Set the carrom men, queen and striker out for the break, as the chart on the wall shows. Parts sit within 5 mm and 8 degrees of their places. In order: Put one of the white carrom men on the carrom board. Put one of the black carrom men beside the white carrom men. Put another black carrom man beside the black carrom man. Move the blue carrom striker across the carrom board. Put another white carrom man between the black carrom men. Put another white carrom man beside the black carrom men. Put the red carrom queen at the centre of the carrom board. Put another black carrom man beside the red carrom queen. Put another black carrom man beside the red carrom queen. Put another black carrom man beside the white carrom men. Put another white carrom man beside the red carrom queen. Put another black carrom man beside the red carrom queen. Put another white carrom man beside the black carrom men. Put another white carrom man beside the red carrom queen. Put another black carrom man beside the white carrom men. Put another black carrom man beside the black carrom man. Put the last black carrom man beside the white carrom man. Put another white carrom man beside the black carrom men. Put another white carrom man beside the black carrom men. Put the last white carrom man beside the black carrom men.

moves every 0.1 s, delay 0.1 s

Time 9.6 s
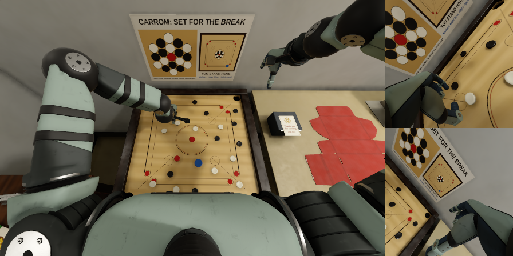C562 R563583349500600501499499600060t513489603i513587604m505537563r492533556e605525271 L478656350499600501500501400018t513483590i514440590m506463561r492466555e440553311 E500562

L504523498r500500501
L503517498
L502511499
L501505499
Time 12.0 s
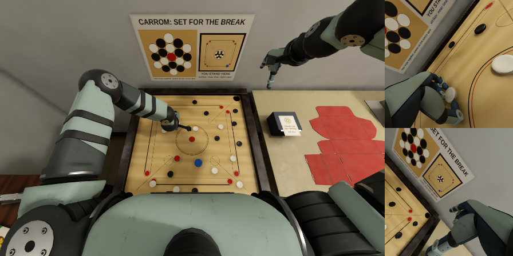C562 R563583350500600501499499600060t513490603i513587605m505537563r492533556e604525272 L479671350499600501500501400020t514483590i514438591m505463562r492466556e443565314 E500562

R490515502501497500500t500508501i500491497 L500503498
R486525505500495499500t500510497i500490492 L499503498499500500500i500504501
R481532508500493499500t500510493i500490488 L499502498t500501500i500501500
R477539509500492500500t500507494i500491489 L499498498t500499499i500503499m500500498r500500498
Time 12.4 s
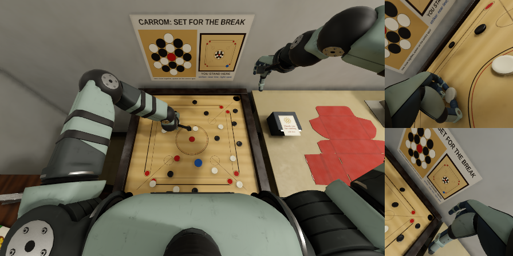C562 R557593352500600501491499600043t512500602i513574598m505537563r492533556e603528278 L479671351499600501501501400016t514480590i514441591m505463562r492466556e443565314 E500562

R476542509500492500500i501491493 L499493497t500498499m500500497
R476543508501492500500i501491497 L500489496500501500500t501496499i501503499r500500497
R476543508501492500500t498495492i500497499 L502487493500502500500i501504499m500500497e495493499
R476543508500492500500t499499488i500497500 L503487490500504500500m500500497r500500498e496492499
